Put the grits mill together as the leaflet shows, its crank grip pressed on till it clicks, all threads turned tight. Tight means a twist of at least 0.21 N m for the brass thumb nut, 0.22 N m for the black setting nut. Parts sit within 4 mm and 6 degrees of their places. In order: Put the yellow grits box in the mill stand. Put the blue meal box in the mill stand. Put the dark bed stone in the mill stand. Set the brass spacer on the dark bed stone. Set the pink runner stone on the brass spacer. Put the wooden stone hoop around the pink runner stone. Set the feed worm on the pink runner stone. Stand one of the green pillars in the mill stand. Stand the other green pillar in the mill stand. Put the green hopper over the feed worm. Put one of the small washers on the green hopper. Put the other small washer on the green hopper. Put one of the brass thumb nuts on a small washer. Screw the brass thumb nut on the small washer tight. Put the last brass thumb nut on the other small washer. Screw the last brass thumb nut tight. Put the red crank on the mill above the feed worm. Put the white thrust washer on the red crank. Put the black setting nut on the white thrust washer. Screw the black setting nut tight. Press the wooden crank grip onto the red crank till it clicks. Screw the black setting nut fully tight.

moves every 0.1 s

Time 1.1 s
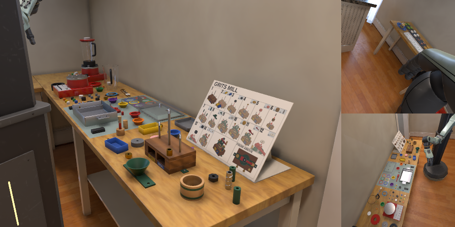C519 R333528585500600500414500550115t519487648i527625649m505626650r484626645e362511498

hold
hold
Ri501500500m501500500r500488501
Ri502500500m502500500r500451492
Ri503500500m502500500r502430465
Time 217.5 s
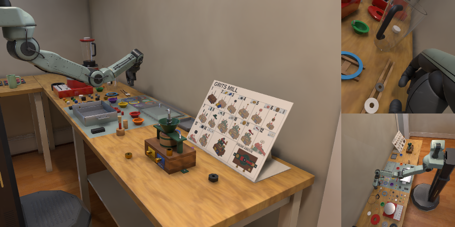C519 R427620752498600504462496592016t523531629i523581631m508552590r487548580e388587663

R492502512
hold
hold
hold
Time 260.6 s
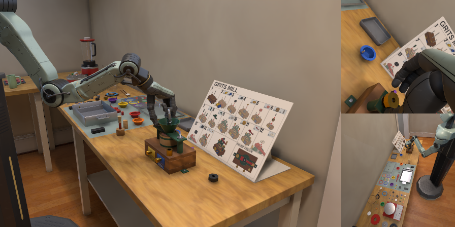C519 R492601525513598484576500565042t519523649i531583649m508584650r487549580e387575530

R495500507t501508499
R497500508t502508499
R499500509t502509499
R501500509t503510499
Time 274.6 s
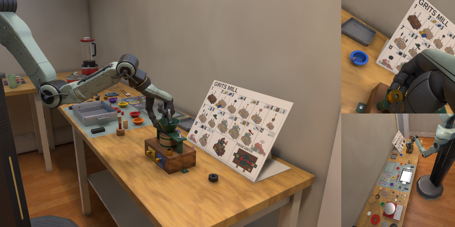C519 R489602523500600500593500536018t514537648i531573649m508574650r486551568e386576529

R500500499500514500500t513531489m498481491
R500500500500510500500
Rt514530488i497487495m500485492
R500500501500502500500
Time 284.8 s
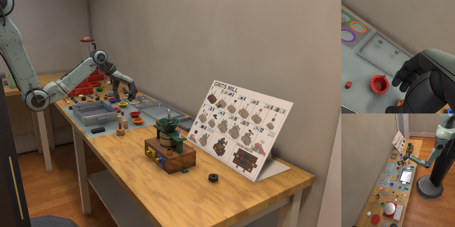C519 R437607622500600499588500548040t519526649i531586650m508586649r487548580e352589556

R476505547500496501500
R475506547501497500500
R475505547501497500500
R476505548501496500500
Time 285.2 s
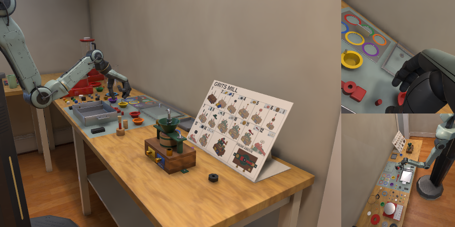C519 R426609642500600499586500552040t519526649i531586650m508586649r487548580e352588563

R476505547501496500500
R476505547501496500500
R475505548501496500500
R475505548501497500500
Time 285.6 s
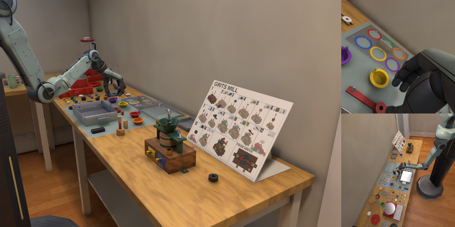C519 R415612663500600500582500557040t519526649i531586650m508586649r487548580e352585572

R475505547500497501500
R476505547500496501500
R476505547501496500500
R476505547501496500500
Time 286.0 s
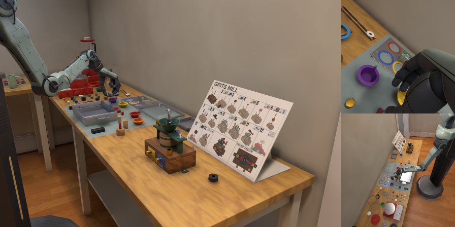C519 R404614684500600499579501561040t519526649i531586650m508586649r487548580e352581584

R476505547501496500500
R476505546501497500500
R478505542501497500500
R481504537501497500500
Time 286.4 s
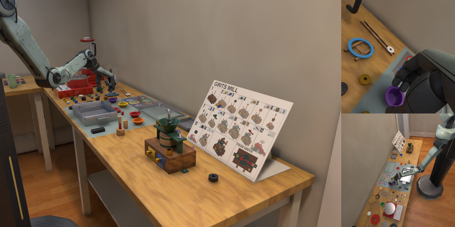C519 R394616703500600499576501565040t519526649i531586650m508586649r487548580e350574598

R486503528501498500500
R490501520501499500500
R494501512501499500500
R498500505
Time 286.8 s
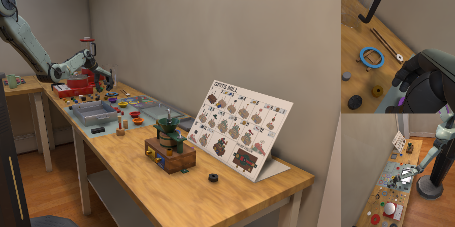C519 R389617711500600499575500566040t519526649i531586650m508586649r487548580e349569605

hold
hold
hold
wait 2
R501500499
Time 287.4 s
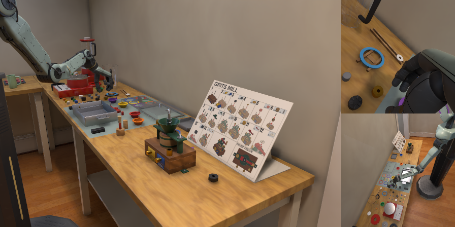C519 R389617711500600500575500566040t519526649i531586650m508586649r487548580e349569605

hold
hold
R500501501
R500507505500498500500
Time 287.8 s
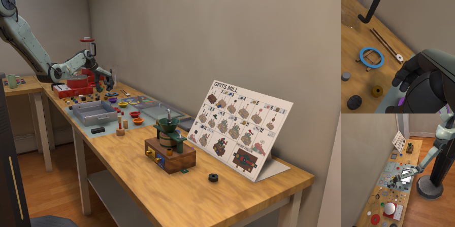C519 R390617711500600500575500566040t519526649i531586650m508586649r487548580e350569605

R500513510500495500500
R500519514500494500500
R500522516500493500500
R500522513500494500500
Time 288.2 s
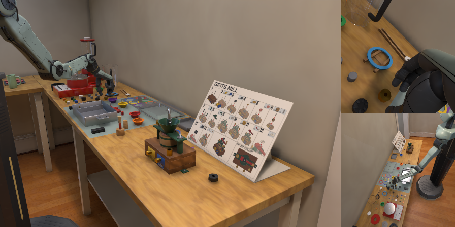C519 R390625717500600499569501573040t519526649i531586650m508586649r487548580e351566609

R500518509501496500500
R500515504
R500512502
R500507501
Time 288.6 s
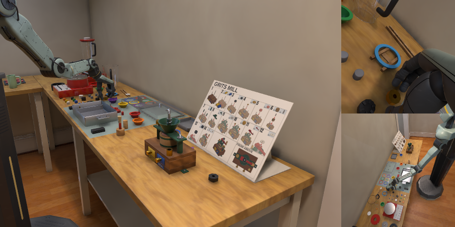C519 R390632719500600500566500575040t519526649i531586650m508586649r487548580e352563611

hold
hold
R499500499t500502500i500499500m500499500
Rt500506500i500495500m500496500
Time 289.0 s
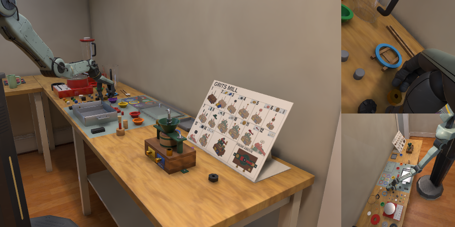C519 R390633719500600500566500575040t519527649i531586650m508585649r487548580e352563611

hold
Rt500505500i500495500m500496500
Rt500504500i500495500m500496500
Rt500504500i500495500m500496500
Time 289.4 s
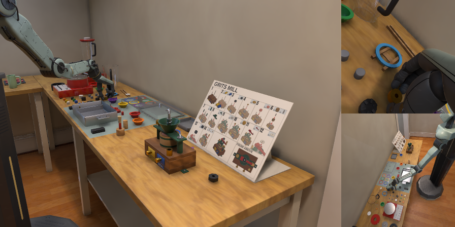C519 R390633719500600500566500575027t519533649i531579650m508580649r487548580e352564611

Rt500504500i500495500m500496500
Rt500499500i500495500m500496500
Rt500499500i500500499m500496501
Rm500495500
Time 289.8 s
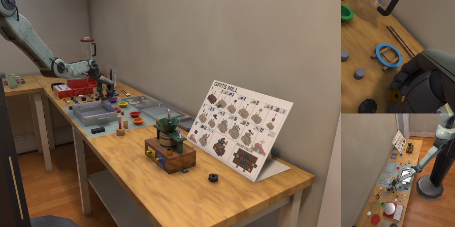C519 R390633719500600500566500575023t519533649i531575650m508575650r487548580e352564611

Ri500502500m500498500
Rt501507499i499496500m500499499r500500499
Rt501512497i499494499m500497498r500500497
Rt501515496i499492498m499495497r500500496
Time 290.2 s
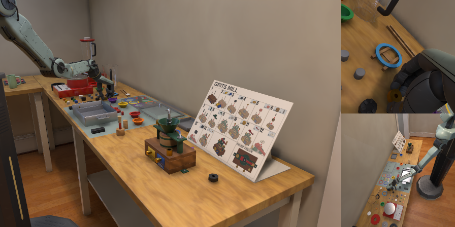C519 R390633719500600500566500575021t519535649i531576650m508574650r487549578e352564611

Rt501509498i499495499m500497499
Rm500497499r500500497
Rr500500497
Ri499494498r500500497
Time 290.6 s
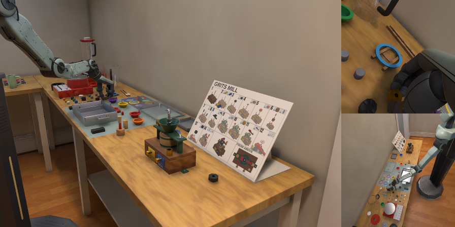C519 R390633719500600500566500575020t519536649i531576650m508574650r487549574e352564611

Rr500501497
R500498500
R501488497r500501497
R503479492
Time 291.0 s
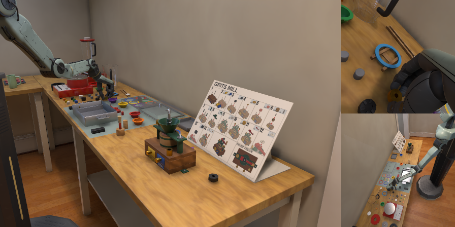C519 R390631719500600500566500575020t519536649i531576650m508574649r487550571e352564610

R509478481500501500500r500501497
R513482469500502500500t501510498
R516484460500502500500t501511497i499493498m500496498r500502498
R518484455499502500500t501512497m500495498
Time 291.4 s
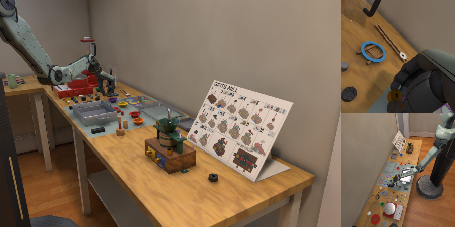C519 R395622707500600501568499573020t519536649i531576650m508574649r487551568e352573599

R520484452499503500500
R520484451499503500500t502512497
R520485451499503501500
R520485451499503501500
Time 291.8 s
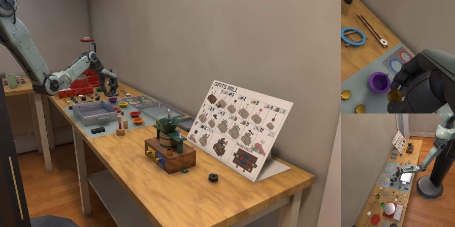C519 R403615686500600501571499571020t519536649i531575650m508574649r487552567e352581585

R521484451499503500500
R520484451499503500500
R520484451499503500500
R520484451499503500500
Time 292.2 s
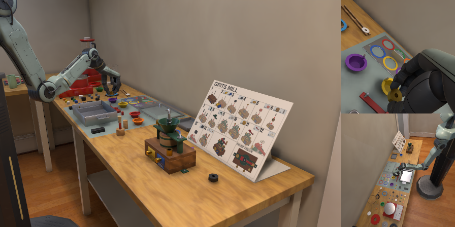C519 R412608665500600501574499567020t519536649i531575650m508573649r487552567e352585573

R521485451499503500500
R520485451499503500500
R520486450499503500500
R521487450499503500500
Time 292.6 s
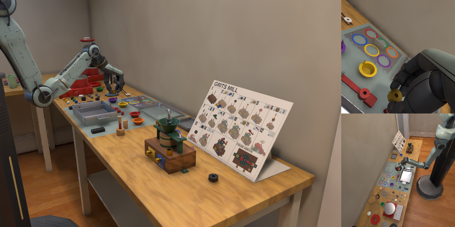C519 R421601643500600501577499564020t519536649i531575650m508573649r487552567e352587564

R521488450499503501500
R521490450499503501500
R521492450499503500500
R521494449499503500500
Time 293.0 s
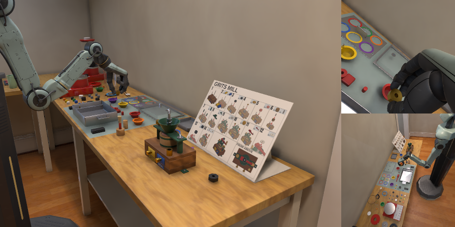C519 R430597622500600501579500561020t519536649i531575650m508573649r487552567e352588557

R521496449499503500500
R521498449499503500500
R521499449499503500500
R520499449499503500500
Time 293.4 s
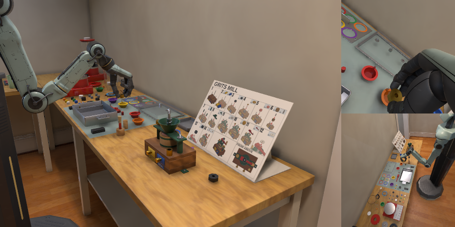C519 R439596599500600501582500558020t519536649i531575650m508573649r487552567e353589551

R520499449499503500500
R521500450499504499500
R521500450499504499500
R520500450499503500500
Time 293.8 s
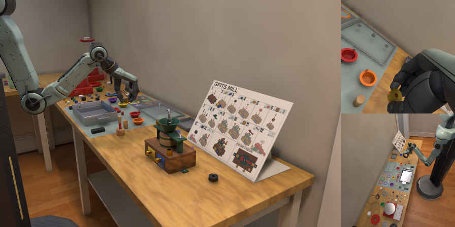C519 R449595577500600501585499553020t519536649i531575650m508573649r487552567e357588547

R520500449499503500500
R520500450499503500500
R520500450499503500500
R520499450499503500500
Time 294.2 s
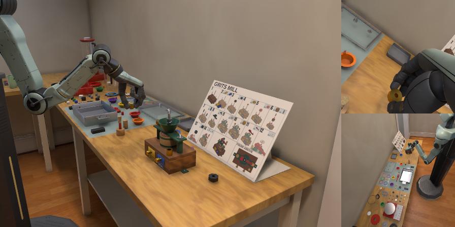C519 R458596555500600500587500550020t519536649i531575650m508573649r487552567e363587541

R518499455500502500500
R516499461500502500500
R512500469499502500500
R508500478
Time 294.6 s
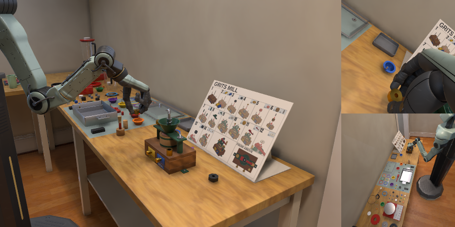C519 R465596537499600501588500547020t519536649i531575650m508573649r487552567e370584535

R505499487499501499500
Rt502508498i499494499m500498500
hold
R500500500i499494498
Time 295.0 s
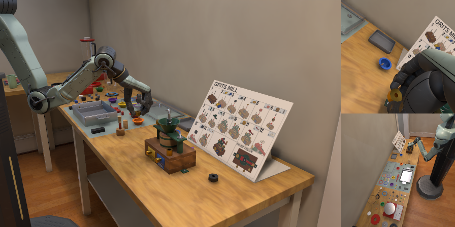C519 R466595534500600500588500547020t519536649i531576650m508574650r487552567e371583534

R500500500
B500500502
B498500509
B497500519
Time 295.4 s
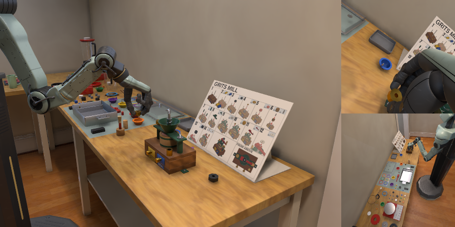C519 R466596535500600500588500547020t519536649i531576650m508574650r487552567e371583534

B495500528
B494500536
R500500501 B493500543
Rt501510497i499493498m499497498 B492500550
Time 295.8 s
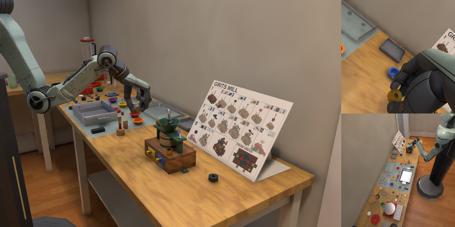C519 R464596547500600500583500556020t519536649i531576650m508574650r487552567e369583536

R499500501t501511497i499492498m499496498 B490500556
Rt501512497 B490499560
B490499563
Rt502511497 B489499564
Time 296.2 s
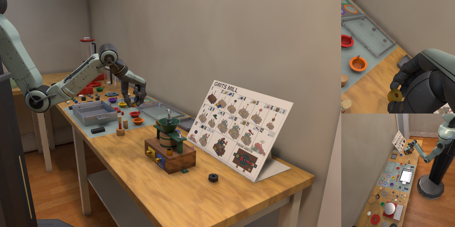C519 R457596567500600500571500570019t519536648i531575650m507573649r487552567e366583539

R500499501 B489499564
B489499564
B490499561
R500500500 B490499558
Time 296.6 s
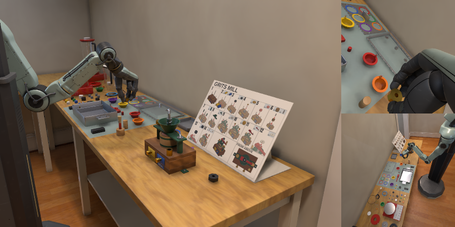C519 R445595586500600500556500583019t519536648i531575650m507573649r487552567e362583541

B491499553
B492500547
B493500540
R500500499 B494500533
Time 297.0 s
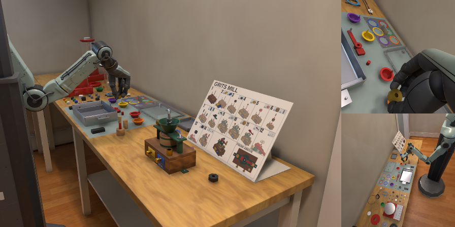C519 R434596599500600500543500590019t519536648i531575650m507573649r487552567e358583542

B496500525
B498500516
R501499500 B499500506
B495500494
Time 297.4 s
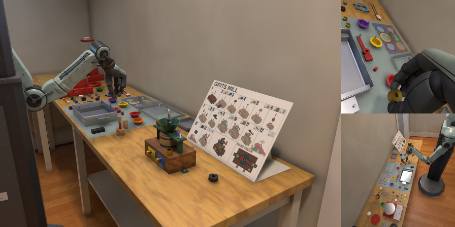C519 R430596603500600500538500592019t519536648i531575650m507573649r487552567e357583542

B487500481
Ri498491497 B478501466
R502499496 B470501454
B465502448
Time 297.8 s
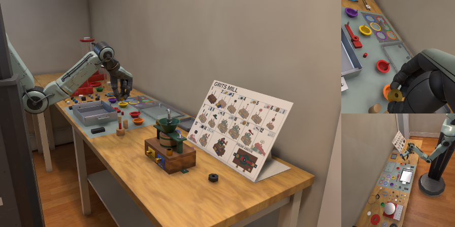C519 R442596586500600499547500588019t519536648i531575650m507573649r487552567e364583532

R500500498 B463502445
B464502447
B467501453
B473501461
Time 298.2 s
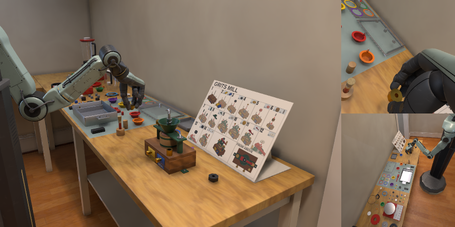C519 R459596552500600500560500580019t519536648i531575650m507573649r487552567e372583511

B482501473
B492500487
R499500504
hold
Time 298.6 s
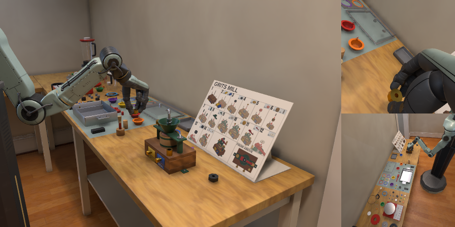C519 R463596541500600500564500577019t519536648i531575650m507573649r487552567e374583505

hold
hold
hold
hold
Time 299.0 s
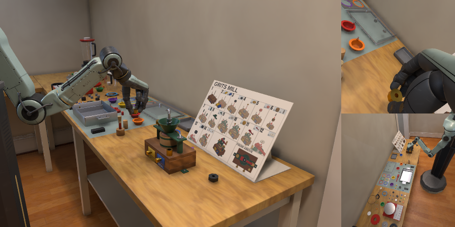C519 R462596541500600500564500577019t519536648i531575650m507573649r487552567e374583505

hold
R504497490
R510493478500501500500
R515490467
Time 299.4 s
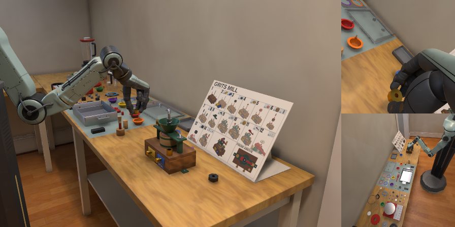C519 R464594537500600500565500576019t519536648i531575650m507573649r487552567e376583504

R518488460500502500500
R520487456
R521486455500502500500
R520487454500502500500
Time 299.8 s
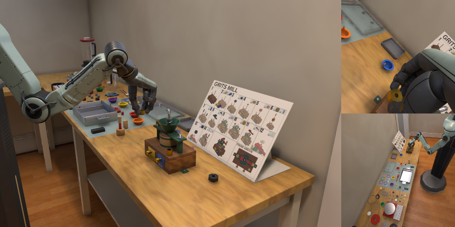C519 R473589518500600500567500575019t519536648i531575650m507573649r487552567e385578497

R520487455500502500500
R521486455499502500500
R521486454499502500500
R521487454499502500500
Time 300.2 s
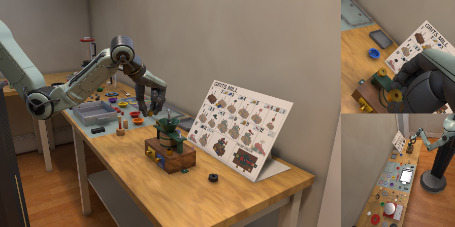C519 R483583498500600500569500573019t519536648i531575650m507573649r487552567e395572488

R522488456500502500500
R528494464500503500500
R534504475499503500500
R536516496499503499500
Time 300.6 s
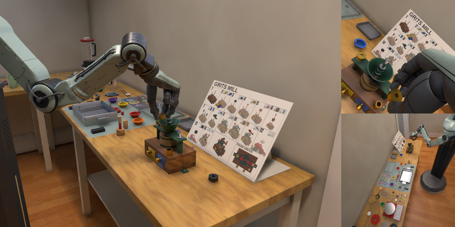C519 R495581483499600501571500570019t519536648i531575650m507573649r487552567e404562480

R533524515499503499500
R527525524
R521522522499501499500
R513518515
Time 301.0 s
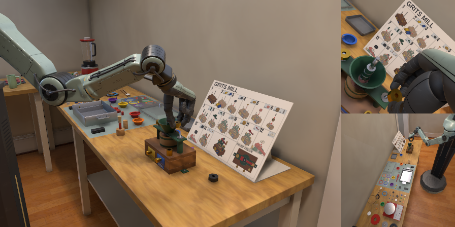C519 R507591490498600500573501568019t519536648i531575650m507573649r487552567e409558483

R507515508m501498499
R503509504
R500504502500501499500t502509498i498492498m501499500
Rt502508498i499493498
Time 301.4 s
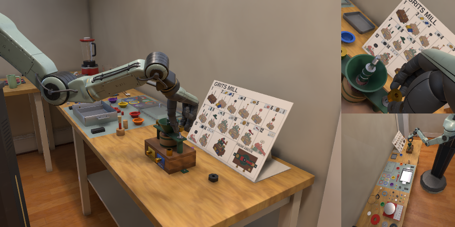C519 R509596492499600500574501568019t519536648i531575650m508574649r487552567e409559485

Rt502507499
Ri499493498
hold
R499499501
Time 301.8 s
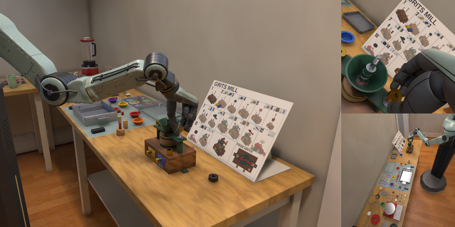C519 R509596492500600500574501567020t519535649i531575650m509573650r487552567e409559485

hold
hold
hold
hold
R500502499501500500500
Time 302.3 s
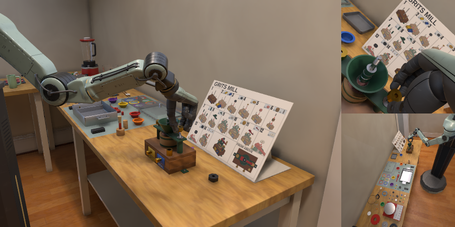C519 R509596492500600500574500568020t519535649i531575650m509573650r487552567e409559485

R501504498
R501505498501500500500
R501504499
R500504500
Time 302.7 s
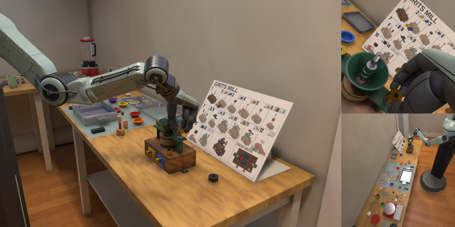C519 R509598491500600501574500568020t519535649i531575650m509573650r487552567e409559484

R500505500
R500505500
R500504500
R499504500
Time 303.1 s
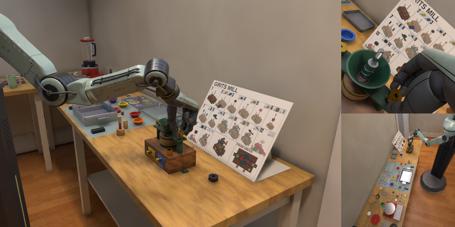C519 R509600491499600501574500568020t519535649i531575650m509573650r487552567e409559484

hold
R500500500t502509498
Rt502510497i498493498
Rt503511497i498492498m500498499
Rt503512497m500497499
R500500500500503500500
